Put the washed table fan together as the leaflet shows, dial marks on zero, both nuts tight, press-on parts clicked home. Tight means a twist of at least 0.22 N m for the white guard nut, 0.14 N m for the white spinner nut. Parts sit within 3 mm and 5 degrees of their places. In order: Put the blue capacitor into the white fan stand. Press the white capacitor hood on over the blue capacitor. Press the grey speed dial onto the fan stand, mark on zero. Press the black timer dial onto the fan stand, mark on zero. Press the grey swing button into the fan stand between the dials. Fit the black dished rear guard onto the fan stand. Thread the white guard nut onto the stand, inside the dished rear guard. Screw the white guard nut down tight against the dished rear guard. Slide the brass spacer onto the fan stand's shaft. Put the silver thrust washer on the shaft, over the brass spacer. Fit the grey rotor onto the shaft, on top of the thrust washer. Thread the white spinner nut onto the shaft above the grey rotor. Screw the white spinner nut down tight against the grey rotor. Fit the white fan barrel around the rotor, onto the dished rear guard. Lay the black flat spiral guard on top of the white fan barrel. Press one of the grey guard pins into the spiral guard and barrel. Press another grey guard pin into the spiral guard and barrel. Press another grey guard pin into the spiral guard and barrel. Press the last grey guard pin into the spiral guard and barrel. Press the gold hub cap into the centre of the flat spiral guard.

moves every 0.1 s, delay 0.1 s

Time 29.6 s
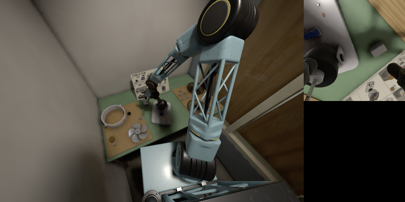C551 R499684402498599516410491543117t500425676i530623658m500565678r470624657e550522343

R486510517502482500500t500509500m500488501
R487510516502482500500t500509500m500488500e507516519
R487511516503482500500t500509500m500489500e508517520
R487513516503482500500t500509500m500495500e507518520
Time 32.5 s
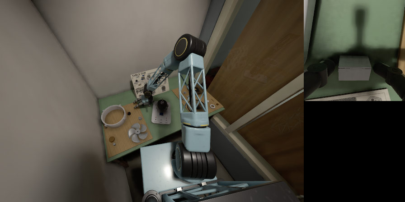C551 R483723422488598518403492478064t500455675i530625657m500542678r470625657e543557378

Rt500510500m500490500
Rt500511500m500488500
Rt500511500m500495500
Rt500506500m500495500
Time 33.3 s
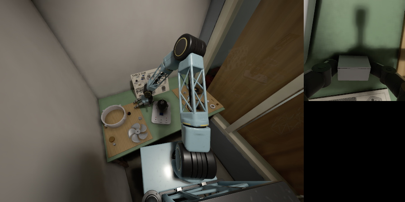C551 R483723422489598518403493478047t500462676i530622660m500532678r470621660e542557377

Ri500493506m500494499r500492506
Rr500492506
Ri500498502r500493505
R500499500
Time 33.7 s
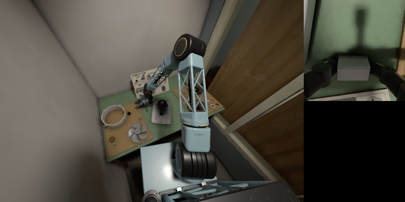C551 R483723422489598518403493478047t500462675i530615666m500532678r470612667e542557378

R500496500
R499486500500501501500
R499472499499504500500
R495464499494514500500e521487491
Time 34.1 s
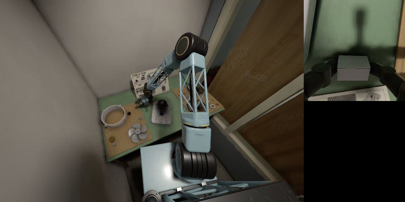C551 R483719422488598518402492479047t500462675i530613667m500532678r470609669e544555376

R490464499488527501500e522496496
R486472499484537503500e517503501
R484483497483542505500
R484492496483543508500
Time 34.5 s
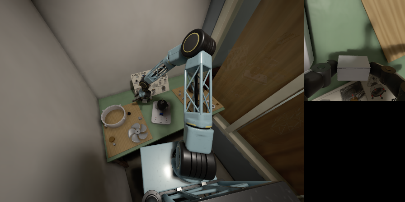C551 R478706421491599506403489521047t500462675i530613667m500532678r470609669e551552374

R485498497484543511500
R486502496485544513500
R487505496487544515500
R487507495490544517500
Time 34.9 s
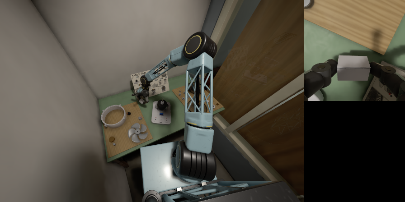C551 R472705419475597495436488576047t500462675i530613667m500532678r470609669e554555376

R487508494494544518500
R487508493496543518500
R487507493499540518500
R488507494501538517500
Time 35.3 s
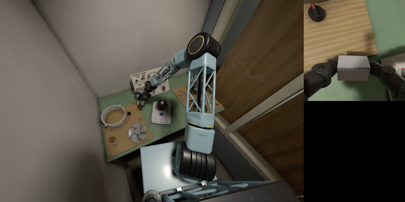C551 R466708417454588509495487599047t500462675i530613667m500532678r470609669e558555375

R488507494503535515500
R488507494505533513500e469502504
R489507493506532512500e464507507
R489506493507531511500
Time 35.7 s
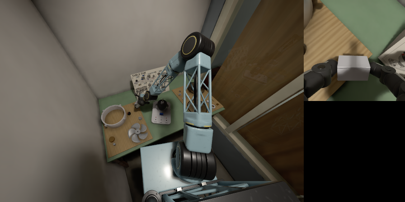C551 R461711416448577537545487589047t500462675i530613667m500532678r470609669e551555376

R489506494508531510500
R489507495509531509500
R488509494510531508500
R488511494510529507500
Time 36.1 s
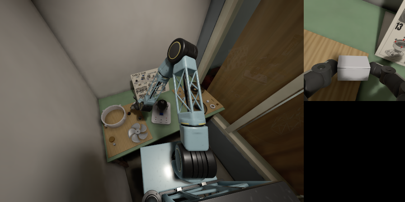C551 R456713414460565565579488560047t500462675i530613667m500532678r470609669e536562381

R491513495508520504500
R496513497505510501500
R500512499
R500511499501501500500
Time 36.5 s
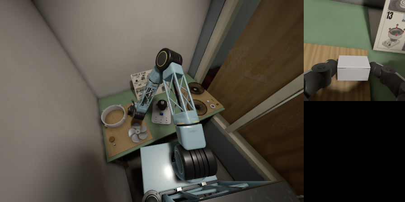C551 R454718413475557578592488539047t500462675i530613667m500532678r470609669e522576386

R500507500
hold
hold
Rt500503500m500495499r500499500
Rt500501500i500501499m500498500
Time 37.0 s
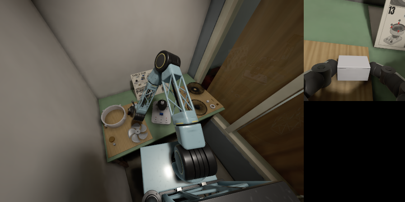C551 R454720413475557578592488538047t500462676i530613667m500532678r470609669e520580387

Rt500499500i500501500m500501500r500501500
Rr500501500
Rt500499500i500501499m500501500
Rt500499500m500501500
Rt500497500m500503500
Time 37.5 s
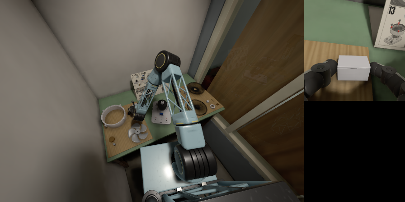C551 R454720413475557578592488538049t500461676i530613667m500533678r470609669e520580387

Rt500493500i500503498m500508500r500504497
Ri500507495m500509500r500510493
Rt500496500i500508493r500512491
Rt500499500i500507494m500503500r500511492
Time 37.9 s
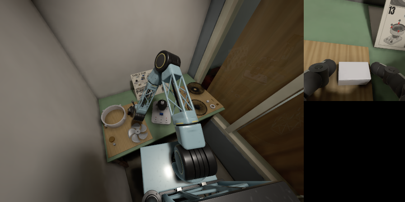C551 R454720413475557578592488538060t500456676i530616664m500539678r470612667e520580387

Rr500507494
hold
Ri500505496r500502498
Ri500504496r500503497
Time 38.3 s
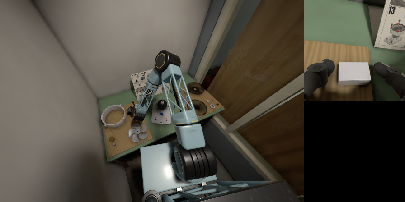C551 R454720413475557578592488538064t500455676i530621661m500542678r470622659e520580387

Ri500503497
hold
Rr500504496
R501498497
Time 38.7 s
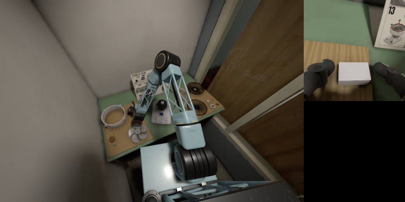C551 R454720413475557578592488538064t500455676i530624657m500542678r470622659e520580387

R502495493
R504491488
R505489485
R506488483
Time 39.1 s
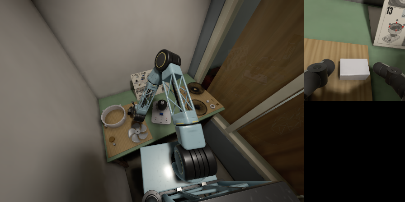C551 R455718410475557578592488538064t500455676i530624657m500542678r470622659e520578386

R506488484
R504492490
hold
hold
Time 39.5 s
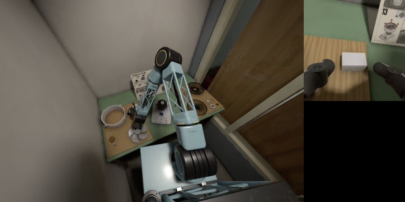C551 R457714404475557578592488538064t500455676i530624657m500542678r470622659e521574385

hold
R500500499
hold
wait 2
R501489500
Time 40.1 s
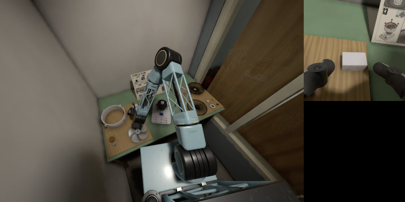C551 R457714404475557578592488538064t500455676i530624657m500542678r470622659e520574385

R500479500
R500474500
R500478500
R500487500
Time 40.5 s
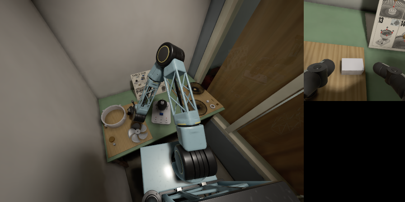C551 R457706404475557578592488538064t500455676i530624657m500542678r470622659e522567382

R500494500
hold
hold
Rm500501500
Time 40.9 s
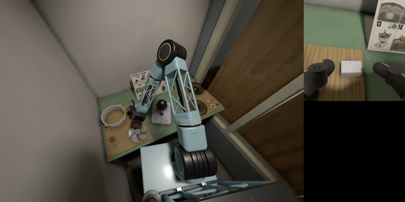C551 R457704404475557578592488538064t500455676i530624657m500542678r470622659e523564380

Rt500493503m500507502
Rt500478505m500523504
Rt500463503m500536502
Rt500459498m500539498
Rt500471496m500528496
